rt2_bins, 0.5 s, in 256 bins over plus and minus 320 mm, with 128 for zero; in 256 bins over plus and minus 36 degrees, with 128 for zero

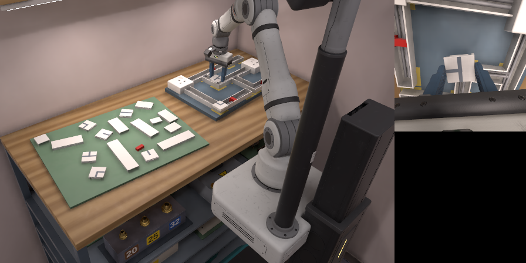R 610 -262 967, 0 1 -100, 96 27 0, 48. Base. Camera -368 762 1744, 58 -54 -61, -66 -75 4

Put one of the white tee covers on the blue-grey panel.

0 135 87 124 128 129 94 166 128 128 128
